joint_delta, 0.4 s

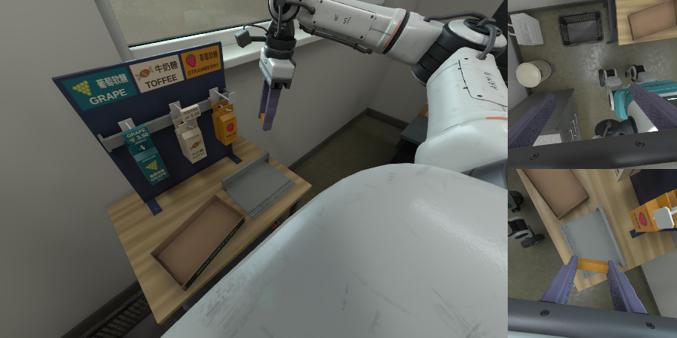R joints 115 72 -103 95 -78 94 -33, 453 -408 318, 7 10 -99, 83 -55 0, 48. L joints 8 147 35 90 -24 115 -148, 257 270 626, 0 0 -100, 0 -100 0, 128. Torso joints 391. Base. Head -44 47. Camera 128 -55 620, 50 -47 -73, -69 -72 0

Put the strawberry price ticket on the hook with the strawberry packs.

R563413513463496549999498 L500500500499500500500500 B500500500
